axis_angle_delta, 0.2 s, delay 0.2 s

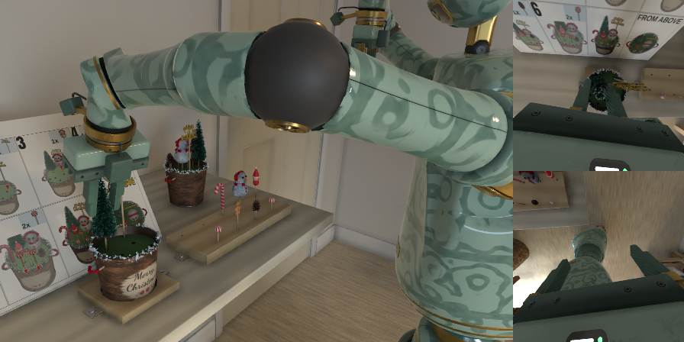R 279 -222 1171, 0 0 -100, -17 -99 0, 110. L 630 292 1007, 28 -15 -95, -49 -87 0, 28. Camera 240 799 1289, 25 -91 -34, -96 -29 5

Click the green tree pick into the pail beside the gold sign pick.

right position: 0.0 0.0 0.0
left position: -0.1 0.0 -0.2; rotation: 0.06 1.00 0.00 0.5; gripper: 4.3
